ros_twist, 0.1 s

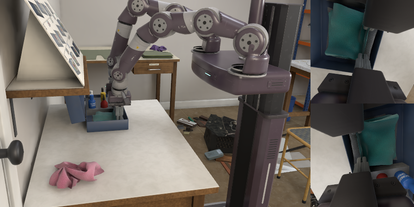R 465 -244 47, 1 21 -98, 100 -1 1, 4. L 466 -148 45, 1 -20 -98, -100 -1 -1, 4. Base. Camera 612 1099 574, -23 -91 -35, -97 23 3

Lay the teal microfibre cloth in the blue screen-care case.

right_twist: {linear: {x: -0.012, y: 0.008, z: -0.011}, angular: {x: 0.00, y: 0.00, z: 0.00}}
right_gripper: {position: 0.000}
left_twist: {linear: {x: -0.013, y: -0.003, z: -0.006}, angular: {x: 0.00, y: 0.00, z: 0.00}}
left_gripper: {position: 0.000}
cmd_vel: {linear: {x: 0.000, y: 0.000}, angular: {z: 0.00}}
